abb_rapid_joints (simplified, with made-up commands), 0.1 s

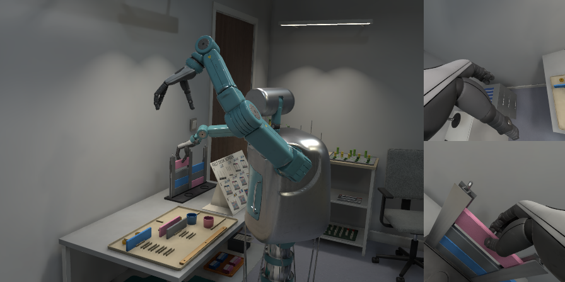R joints 90 104 -92 87 77 -42 24, 383 -697 215, 10 -3 -99, 83 -54 10, 4, tips 17 40 122, 22 59 124, 4 58 123. L joints 132 26 -63 70 79 -115 42, 478 184 624, 0 0 -100, -100 0 0, 96, tips 15 12 123, 21 -106 124, 4 -106 125. Torso joints 347. Base. Camera 550 1477 750, -15 -97 -18, -99 15 4
T_ROB_R: MoveAbsJ [89.9,103.6,-91.5,87.1,77.0,-42.0,24.4], v10, fine, tool0;
T_ROB_R: g_MoveTo 3.6;
T_ROB_R: Set_thumb [17.0,40.0,122.3];
T_ROB_R: Set_index [21.6,59.2,124.2];
T_ROB_R: Set_middle [3.7,57.9,122.9];
T_ROB_L: MoveAbsJ [131.6,25.5,-62.6,69.9,79.3,-115.1,41.9], v10, fine, tool0;
T_ROB_L: g_MoveTo 96.0;
T_ROB_L: Set_thumb [15.2,12.0,123.1];
T_ROB_L: Set_index [21.2,-105.7,124.2];
T_ROB_L: Set_middle [4.1,-106.2,125.3];
Set_torso [347.4];
Set_base [0.0,0.0,0.0];

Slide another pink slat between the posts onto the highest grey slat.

T_ROB_R: MoveAbsJ [88.7,103.2,-93.5,86.7,76.6,-39.0,25.5], v100, fine, tool0;
T_ROB_R: g_MoveTo 0.0;
T_ROB_R: Set_thumb [17.8,54.0,116.5];
T_ROB_R: Set_index [21.0,51.4,121.5];
T_ROB_R: Set_middle [4.2,51.5,119.8];
